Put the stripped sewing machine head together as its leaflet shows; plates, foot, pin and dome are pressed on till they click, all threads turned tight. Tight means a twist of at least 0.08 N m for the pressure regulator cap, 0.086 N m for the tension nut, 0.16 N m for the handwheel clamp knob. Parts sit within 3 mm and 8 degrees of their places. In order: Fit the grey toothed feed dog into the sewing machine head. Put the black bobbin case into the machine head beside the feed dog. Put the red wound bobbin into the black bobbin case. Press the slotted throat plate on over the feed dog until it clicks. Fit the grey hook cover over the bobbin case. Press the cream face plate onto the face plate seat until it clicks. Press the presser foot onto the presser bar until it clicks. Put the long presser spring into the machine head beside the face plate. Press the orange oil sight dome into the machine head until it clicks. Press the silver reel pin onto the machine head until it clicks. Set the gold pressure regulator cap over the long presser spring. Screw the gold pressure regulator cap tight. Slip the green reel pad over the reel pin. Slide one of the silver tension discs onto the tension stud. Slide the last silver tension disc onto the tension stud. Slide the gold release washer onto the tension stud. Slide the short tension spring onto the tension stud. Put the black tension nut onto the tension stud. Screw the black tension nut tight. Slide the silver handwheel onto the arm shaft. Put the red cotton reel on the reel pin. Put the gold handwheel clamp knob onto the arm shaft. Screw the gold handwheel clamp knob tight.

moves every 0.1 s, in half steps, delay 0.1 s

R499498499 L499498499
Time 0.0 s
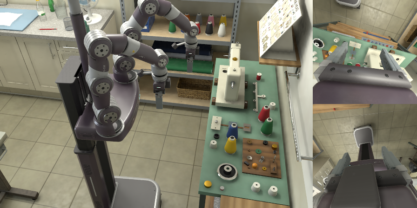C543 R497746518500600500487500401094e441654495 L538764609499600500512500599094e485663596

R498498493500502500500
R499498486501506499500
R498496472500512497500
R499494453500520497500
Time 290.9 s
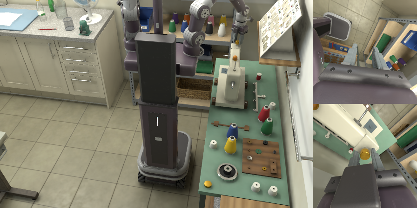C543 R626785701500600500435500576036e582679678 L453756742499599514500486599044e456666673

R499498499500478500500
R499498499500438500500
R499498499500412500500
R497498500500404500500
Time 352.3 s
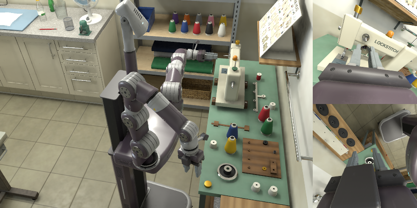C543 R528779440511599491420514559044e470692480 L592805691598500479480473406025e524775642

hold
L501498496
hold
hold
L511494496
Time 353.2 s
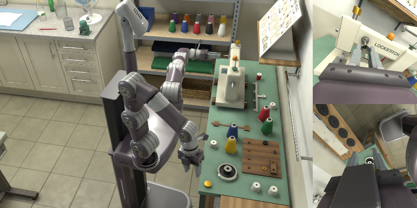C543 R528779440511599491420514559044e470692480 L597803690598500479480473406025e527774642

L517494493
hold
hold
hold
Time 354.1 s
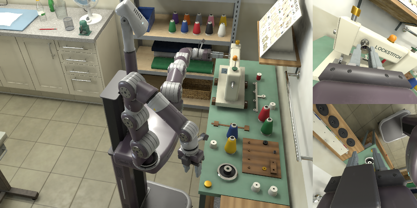C543 R528779440511599491420514559044e470692480 L602803690598501478479474406025e529775641

hold
hold
hold
L508498497
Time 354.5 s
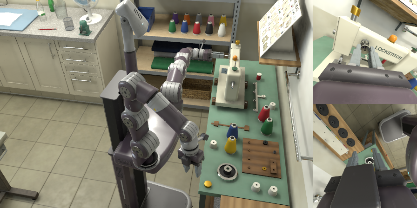C543 R528779440511599491420514559044e470692480 L602803689598501478479473406025e529774641

L517498493
L524498492
L526498491
L524498492
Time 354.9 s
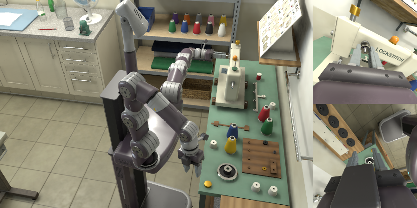C543 R528779440511599491420514559044e470692480 L606802689598501478479474406025e531775641

L517498493
L512498495
L510498495
hold
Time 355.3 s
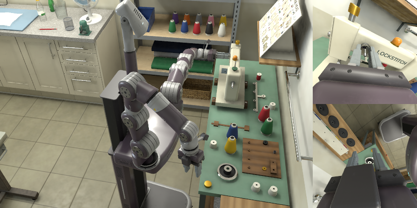C543 R528779440511599491420514559044e470692480 L610803688598501478479473406025e534776640

hold
hold
L501498496500500500510
L501498496500500500509
hold
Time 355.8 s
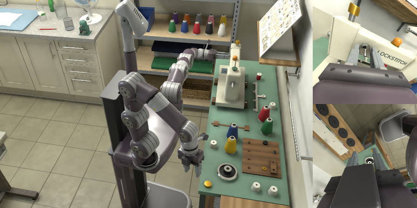C543 R528779440511599491420514559044e470692480 L610803688598501478479473406034e534775640

hold
L492496501
L479496503
L462496507500498500510
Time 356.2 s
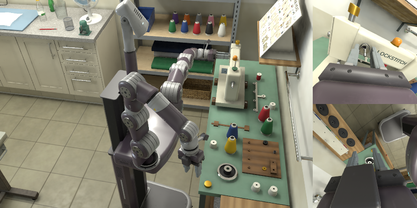C543 R528779440511599491420514559044e470692480 L608802688598501478479473406034e533775640

L445492510499496501500
L451474510496492504500
L475448502491482510500
L498432485485474516500
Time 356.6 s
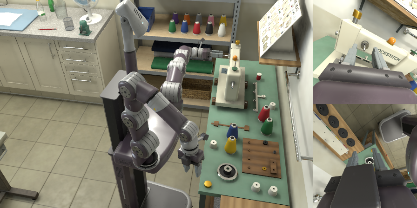C543 R527779440511599491420514559044e470692480 L599799691599502484485470406044e528768641

L509432465486472519500
L512436447487472521500
L513440434486474519500
L512446423486474519500
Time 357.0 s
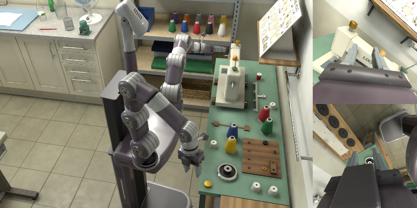C543 R528779440511599491420514559044e470692480 L601784681598517507513459410044e528730625

L513450413486474519500
Re499500501 L511454403486476519500e499398392
L508458400487476521500
L505464401487478521500
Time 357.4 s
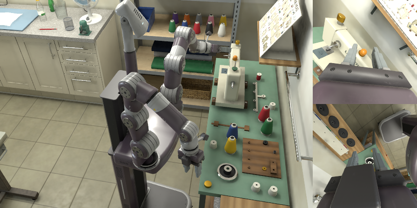C543 R528779440511599491420514559044e470692480 L603774661592532524537454420044e528708601

L502470398486478519500
L498476397486478519500
L495482394484480521500
Re500502500 L492492394481480521500e461466420
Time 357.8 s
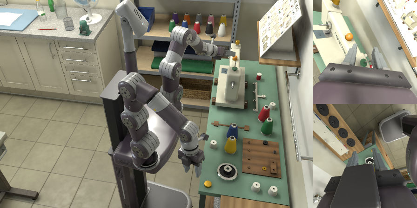C543 R528779440511599491420514559044e470692480 L603770642582546534555453431044e523699583

L488500393481480521500e456474432
L482510391480482522500
L478516389479484524500
L475520392477484525500
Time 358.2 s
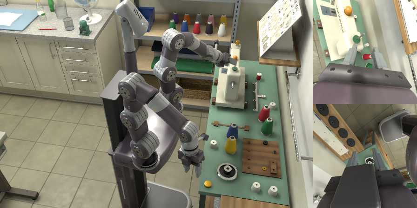C543 R528779440511599491420514559044e470693481 L599771618568563538572455447044e513694566

L475524395477484525500
L473528398476486524500
L467524399473488524500
L465518404473490524500
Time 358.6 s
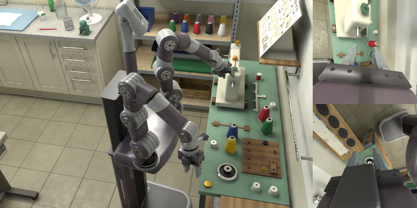C543 R528779440511599491420514559044e470693481 L591776594548582532586463466044e505693563

L462516407473492524500
L461512412472492523500
L458508412470492524500
L457506416470494524500
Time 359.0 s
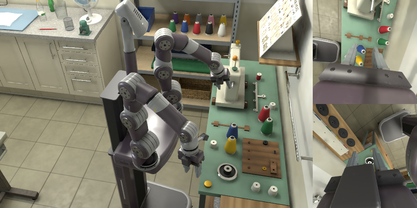C543 R528779440511599491420514559044e470693481 L581779575530594518594474478044e502692564

L461504423472494523500
L468502434476494518500
L476498452481496512500
L485498468486498509500
